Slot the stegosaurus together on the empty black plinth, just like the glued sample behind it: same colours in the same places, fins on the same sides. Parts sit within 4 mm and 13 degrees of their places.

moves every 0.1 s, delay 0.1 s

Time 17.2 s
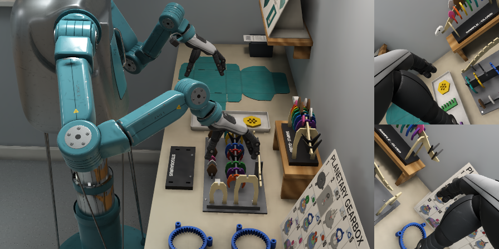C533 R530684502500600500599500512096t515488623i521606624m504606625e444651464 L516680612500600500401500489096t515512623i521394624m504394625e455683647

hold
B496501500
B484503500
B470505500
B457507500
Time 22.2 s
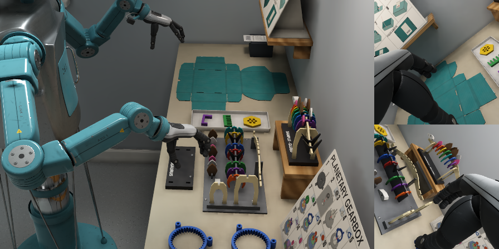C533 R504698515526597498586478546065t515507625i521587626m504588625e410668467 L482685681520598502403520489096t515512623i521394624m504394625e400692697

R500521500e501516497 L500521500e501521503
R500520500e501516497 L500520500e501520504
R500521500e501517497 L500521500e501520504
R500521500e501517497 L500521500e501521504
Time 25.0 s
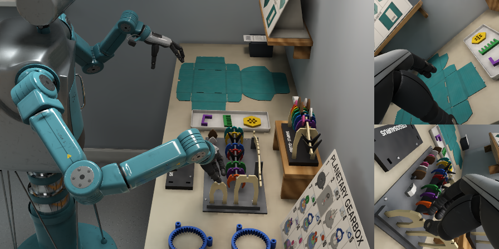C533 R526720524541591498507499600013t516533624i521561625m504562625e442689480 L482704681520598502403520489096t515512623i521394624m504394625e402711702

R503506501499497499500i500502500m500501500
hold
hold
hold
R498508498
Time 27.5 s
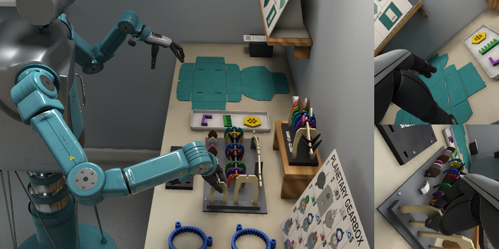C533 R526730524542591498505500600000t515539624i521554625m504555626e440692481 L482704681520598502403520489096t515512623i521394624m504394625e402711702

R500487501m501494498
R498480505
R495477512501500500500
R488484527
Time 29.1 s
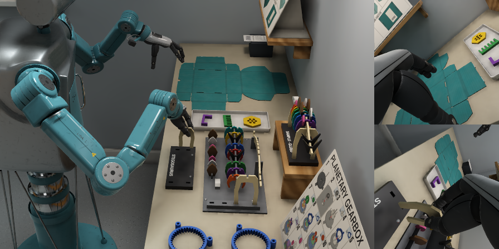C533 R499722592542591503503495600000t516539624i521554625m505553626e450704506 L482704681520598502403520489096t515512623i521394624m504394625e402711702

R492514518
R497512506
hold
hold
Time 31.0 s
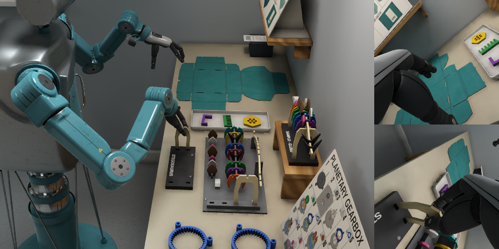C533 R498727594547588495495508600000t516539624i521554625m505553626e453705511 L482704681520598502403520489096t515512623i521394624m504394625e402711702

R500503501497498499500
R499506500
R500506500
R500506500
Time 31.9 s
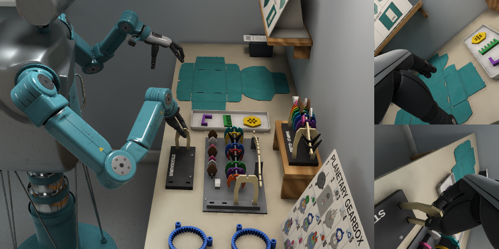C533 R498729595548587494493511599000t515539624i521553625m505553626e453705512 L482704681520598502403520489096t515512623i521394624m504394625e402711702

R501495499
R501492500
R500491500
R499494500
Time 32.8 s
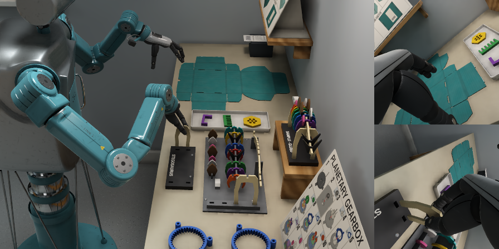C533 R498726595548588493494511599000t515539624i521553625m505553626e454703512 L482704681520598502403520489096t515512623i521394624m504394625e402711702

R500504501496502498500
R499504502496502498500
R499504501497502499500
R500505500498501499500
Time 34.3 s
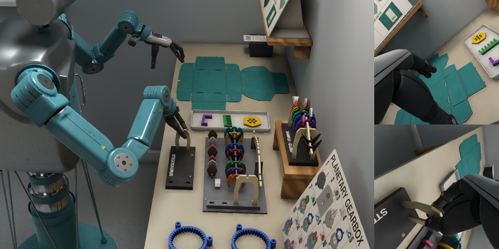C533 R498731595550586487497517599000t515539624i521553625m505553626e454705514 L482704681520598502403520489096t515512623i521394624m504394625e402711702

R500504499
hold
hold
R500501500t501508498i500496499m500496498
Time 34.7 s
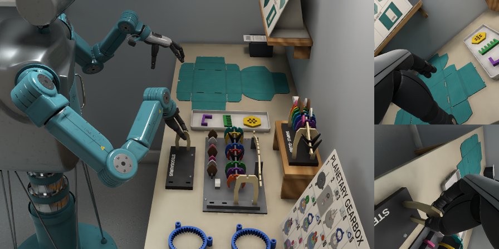C533 R498732595550586487497517599000t516539625i521553625m505553626e453705514 L482704681520598502403520489096t515512623i521394624m504394625e402711702

Rt500503499i500499499m500499499
Rt500499500i500501500m500501500
Rt500499500i500502500m500502500
Rt500498500i500502500m500502500
Rt500498500i500503500m500503500
Rt500497500m500503500
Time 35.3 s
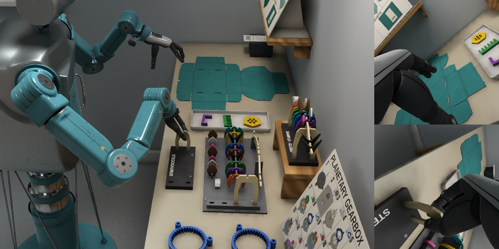C533 R498732595550586487497517599005t515536625i521556625m505556626e453705514 L482704681520598502403520489096t515512623i521394624m504394625e402711702

Rt500498500i500502500m500504500
Rt500499500i500502500m500502500
hold
R500499500
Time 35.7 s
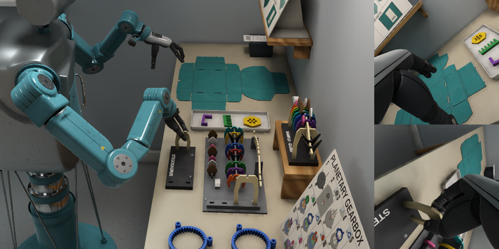C533 R498732595550586487497517599009t515534625i521559625m504559626e453705514 L482704681520598502403520489096t515512623i521394624m504394625e402711702

R500494500
R500488500
R500481500
R500475500
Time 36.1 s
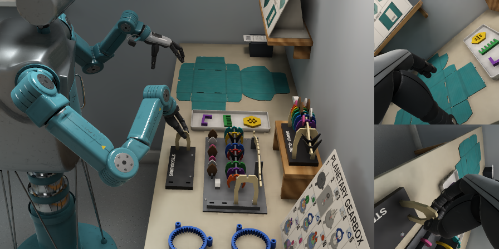C533 R498727595550586487497517599009t515534625i521559625m504559626e455704514 L482704681520598502403520489096t515512623i521394624m504394625e402711702

R502463499
R505455494t500498500i500502501m500502500
R514462480502501501500t500496500i500504501m500504500
R524477465503501502500i500504500
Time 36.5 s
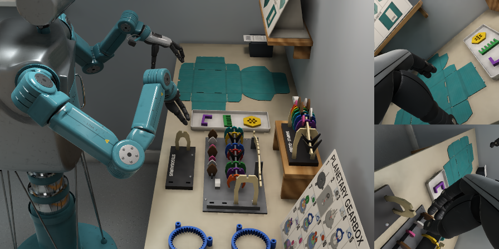C533 R501711591550586488497516599013t515533625i521561626m504561626e460696513 L482704681520598502403520489096t515512623i521394624m504394625e402711702

R531491456503502502500
R532498454503502501500
R532502454503502501500
R533503453503502501500
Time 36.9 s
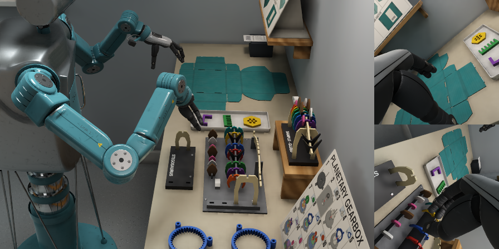C533 R515709570547588491500510599017t515531625i521563625m504563626e456693501 L482704681520598502403520489096t515512623i521394624m504394625e402711702

R533503453503502501500
R533502454503501502500
R532502454502501502500
R532502454503502501500
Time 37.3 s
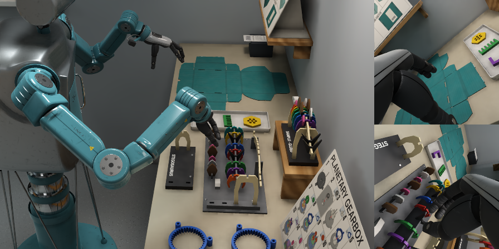C533 R527710552545589494501506600017t515530625i521563625m504563626e454690494 L482704681520598502403520489096t515512623i521394624m504394625e402711702

R532502453503502501500
R532502454503502501500
R532502455502502501500
R531503457502502501500
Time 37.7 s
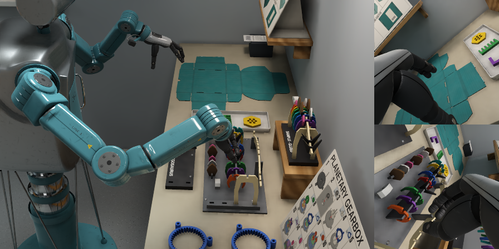C533 R540711532543590497503502600017t515530625i521563625m504563626e456685493 L482704681520598502403520489096t515512623i521394624m504394625e402711702

R523505468
R513508480501501500500
R506507491
hold
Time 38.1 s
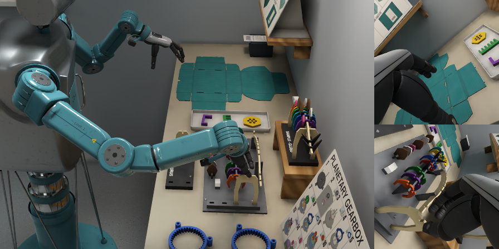C533 R546714523543590499505499600017t515530625i521563625m504563626e459682495 L482704681520598502403520489096t515512623i521394624m504394625e402711702

hold
hold
hold
hold
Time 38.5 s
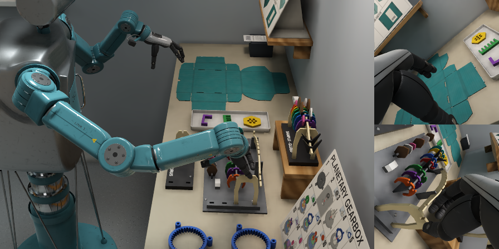C533 R546714523543590498505500600017t515530625i521563625m504563626e459682495 L482704681520598502403520489096t515512623i521394624m504394625e402711702

hold
hold
R500507500
R500515500
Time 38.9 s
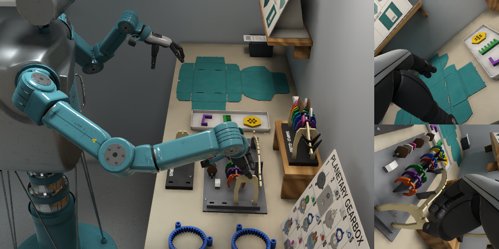C533 R546715523543590498505500600017t515530625i521563625m504563626e459682496 L482704681520598502403520489096t515512623i521394624m504394625e402711702

R500519500
R500517500
R500510500
R500504500
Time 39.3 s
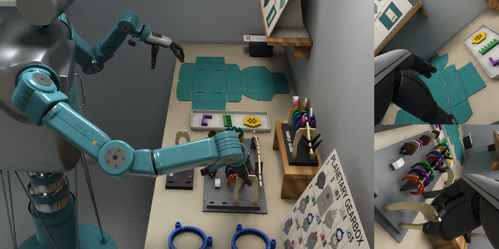C533 R546721523543590498505500600017t515530625i521563625m504563626e458685496 L482704681520598502403520489096t515512623i521394624m504394625e402711702

hold
Rt500505500i500498500m500496500
Rt500507500i500495500m500494500
Rt500507500
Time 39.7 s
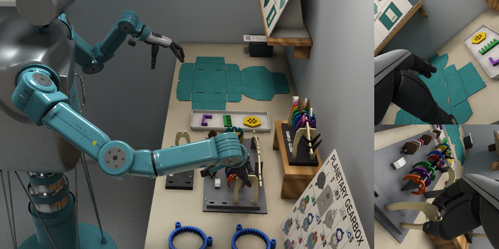C533 R546722523543590498505500600009t515535625i521560625m504559626e458685496 L482704681520598502403520489096t515512623i521394624m504394625e402711702

Rt500506500i500495500m500494500
Rt500506500i500495500m500494500
Rt500506499i500495500m500494499
Rt500501499i500494500m500500499
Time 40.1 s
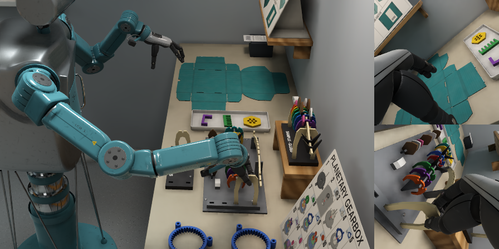C533 R546721523543590498505500600002t515538625i521556626m504555627e458685496 L482704681520598502403520489096t515512623i521394624m504394625e402711702

Rt500505498i500498499m500497498
Rt501510497i499497498m500496498
Rt501514496i499495497m500495498
R500499500t501514495i499494497m500495498
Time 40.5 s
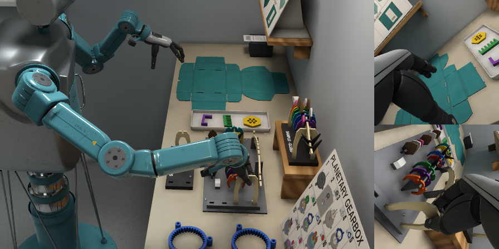C533 R546722523543590498505500600000t515539625i521555625m504555626e458685496 L482704681520598502403520489096t515512623i521394624m504394625e402711702

R500494500t501513496m500494498
R498488501
R490487505
R479489510
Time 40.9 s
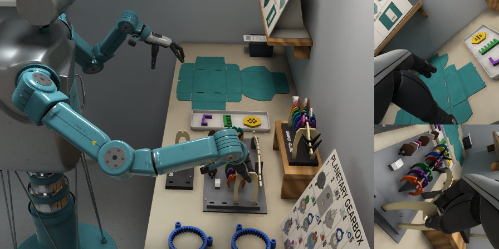C533 R545718524543590498505500600000t515540625i521555625m504554626e457685495 L482704681520598502403520489096t515512623i521394624m504394625e402711702

R466493517501500501500
R455496523
R449499526502499500500
R448499526
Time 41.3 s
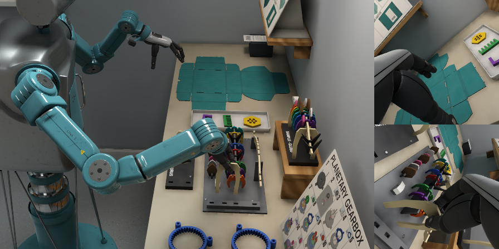C533 R528716533543590499505499600000t515540625i521556625m504554626e446691485 L482704681520598502403520489096t515512623i521394624m504394625e402711702

R449498526502499501500
R449498526502500501500
R450498525502500500500
R452500524502499500500
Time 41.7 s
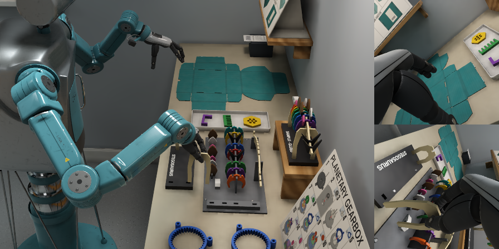C533 R506715544543590501505497600000t515540625i521556625m504554626e435693477 L482704681520598502403520489096t515512623i521394624m504394625e402711702

R465504518502499501500
R479508511
R491506505
hold
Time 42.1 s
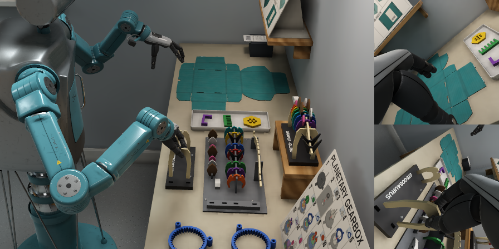C533 R496717550542591503504495600000t515540625i521556625m504554626e430694475 L482704681520598502403520489096t515512623i521394624m504394625e402711702

hold
R500502500499498499500
R500504500497496498500
R500505499496495497500
R500505499496496497500
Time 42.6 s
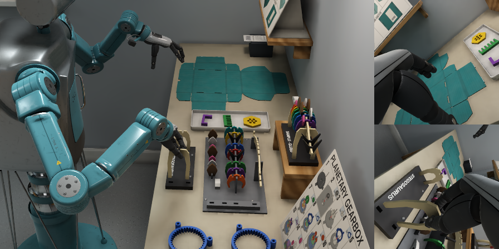C533 R496718550544590502500498600000t515540625i521556625m504554626e430694475 L482704681520598502403520489096t515512623i521394624m504394625e402711702

R500506500497497498500
R500506500
R500506500
R500506500
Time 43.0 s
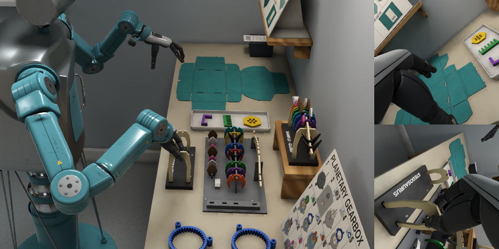C533 R496721549546589500497501600000t515540625i521556625m504554626e430694476 L482704681520598502403520489096t515512623i521394624m504394625e402711702

Rt500512496i500493498
hold
hold
R500502500
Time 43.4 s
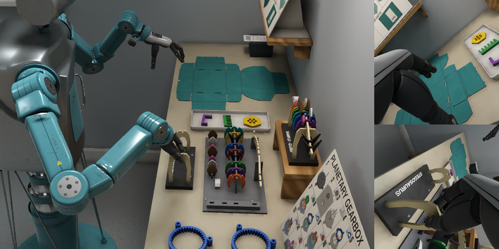C533 R496722549546589500497501600000t515540625i522555626m504554626e430694476 L482704681520598502403520489096t515512623i521394624m504394625e402711702

R500503500
R500504500
R500504500
hold
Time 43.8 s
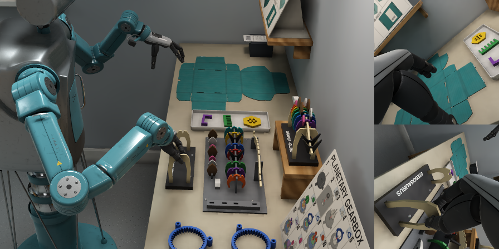C533 R496723549546589500497501600000t515540625i522555626m504554626e429695476 L482704681520598502403520489096t515512623i521394624m504394625e402711702

hold
R500501500
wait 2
Rt500506498i499496499m500497499
Rt501500500i500499500m500499500
Rt500499500i500501500m500501500
Rt500499500i500502500m500502500
Rt500498500i500503500m500503500
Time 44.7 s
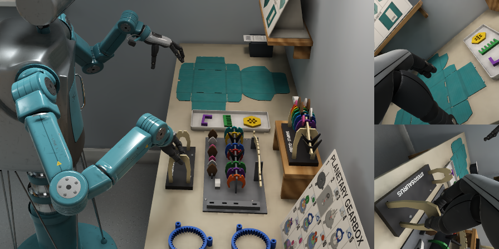C533 R496723549546589500497501600003t515538625i521556626m504555627e429695476 L482704681520598502403520489096t515512623i521394624m504394625e402711702

Rt500498500i500503500m500503500
Rt500496500i500503500m500504500
Rt500497499i500501499m500502499
Rt500499499
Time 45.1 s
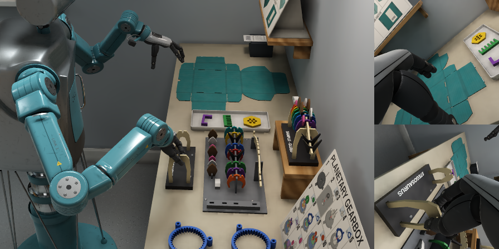C533 R496724549546589500497501600010t515535625i521560625m504560626e429695476 L482704681520598502403520489096t515512623i521394624m504394625e402711702

Ri500499500
R500497500
R500492500
R500485500
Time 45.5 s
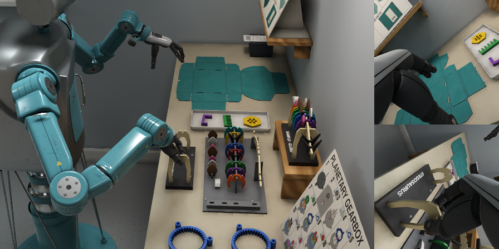C533 R496723549546589500497501600009t515535624i521559625m504559626e430694476 L482704681520598502403520489096t515512623i521394624m504394625e402711702

R500479500
R506479503501505501500t500496500i500504500m500503500
R517485507503512503500
R528493512506519506500
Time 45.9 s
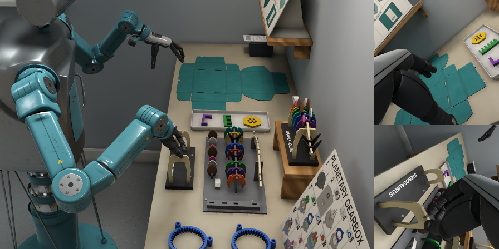C533 R499714551544590498505499600014t515532624i521562625m504561626e434694478 L482704681520598502403520489096t515512623i521394624m504394625e402711702

R536499514508525508500
R539503515508527508500
R539503516508528508500
R539503516509528508500
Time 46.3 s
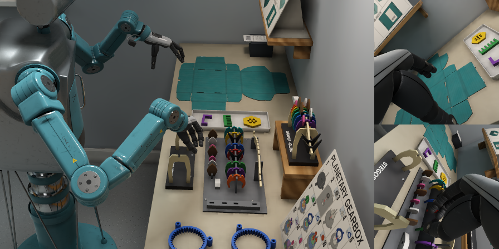C533 R512715555534594495537492593016t515531624i521563626m504562626e444699490 L482704681520598502403520489096t515512623i521394624m504394625e402711702

R540503516509528507500
R540504515508528507500
R539504515508528508500
R539504515509528508500
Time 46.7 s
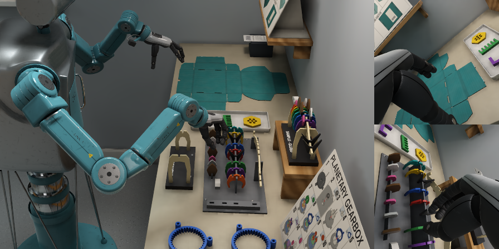C533 R531716562518598497575488565016t515531624i521563626m504562626e454700505 L482704681520598502403520489096t515512623i521394624m504394625e402711702

R540504515509528508500
R540505514508528507500
R540504514508528507500
R539504514508528507500
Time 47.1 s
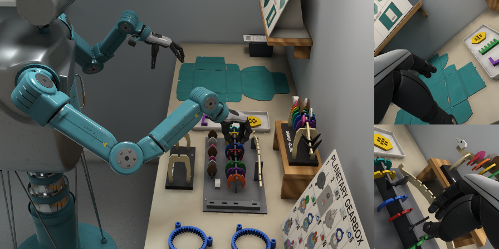C533 R545718568508600504594491534016t515531624i521563626m504562626e462696523 L482704681520598502403520489096t515512623i521394624m504394625e402711702

R539504514508528508500
R532506511507523506500
R519508507504514503500
R509508503502507501500
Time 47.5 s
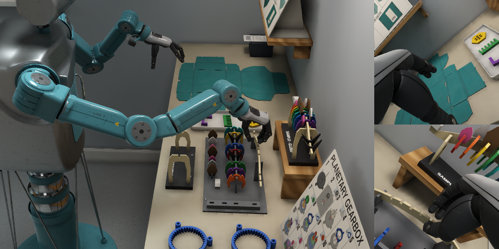C533 R559720573500599513600500499016t515531624i521563626m504562626e469684538 L482704681520598502403520489096t515512623i521394624m504394625e402711702

hold
hold
hold
R500501499
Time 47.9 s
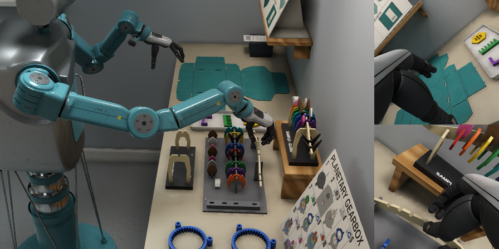C533 R560721574500599514600500495016t515531624i521563626m504562626e469683539 L482704681520598502403520489096t515512623i521394624m504394625e402711702

hold
hold
hold
hold
R500507500
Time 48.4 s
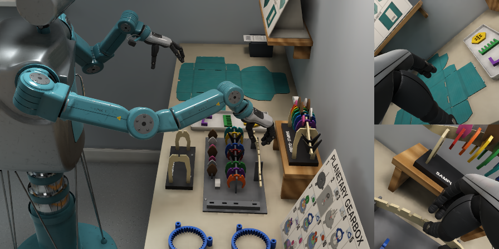C533 R560721574501599514600500495016t515531624i521563626m504562626e469684539 L482704681520598502403520489096t515512623i521394624m504394625e402711702

R499514500
R499518500
R500517500
R500510500
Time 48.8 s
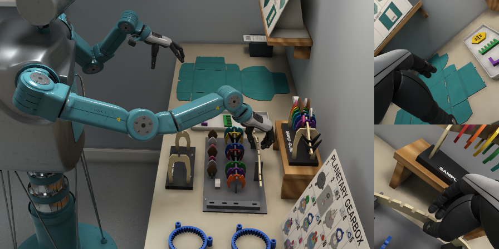C533 R560728574501599514600500495016t515531624i521563626m504562626e468686540 L482704681520598502403520489096t515512623i521394624m504394625e402711702

hold
hold
Rt500502500i500497500m500497500
Rt500505500i500495500m500494500
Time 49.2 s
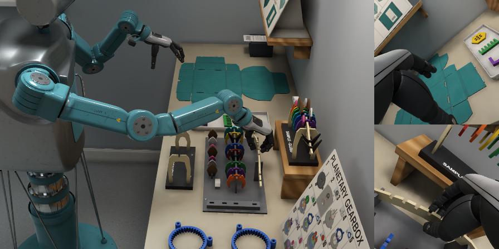C533 R560729574501599514600500495016t515531624i521562626m504562626e468686540 L482704681520598502403520489096t515512623i521394624m504394625e402711702

Ri500494500
Rt500504500i500494500m500494500
Rt500504500i500494500m500494500
Rt500504500i500494499m500494499
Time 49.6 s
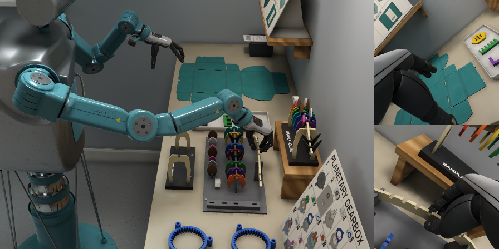C533 R560729574501599514600500495003t515536624i521555626m504555626e468686539 L482704681520598502403520489096t515512623i521394624m504394625e402711702

Rt500502500m501499499
Rt501504498m501497498
Rt501509497i499495498m501496498
Rt501512496i499493497m500495498
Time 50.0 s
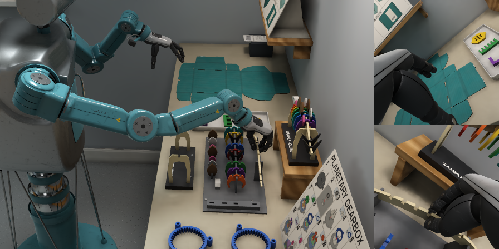C533 R560729574501599514600500495001t515537624i522553626m504554626e468686540 L482704681520598502403520489096t515512623i521394624m504394625e402711702

R500499500
R500495500i499492497m500494497
R500489500
R500481500
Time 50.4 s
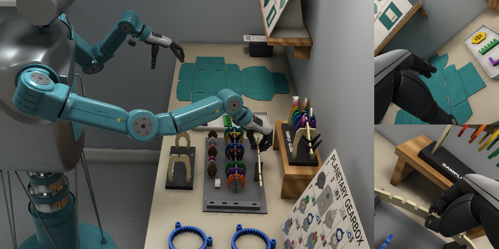C533 R560727574501599514600500495000t515538624i521553625m504554626e468686539 L482704681520598502403520489096t515512623i521394624m504394625e402711702

R498475500
R486472499500500499500
R471475497
R458483496
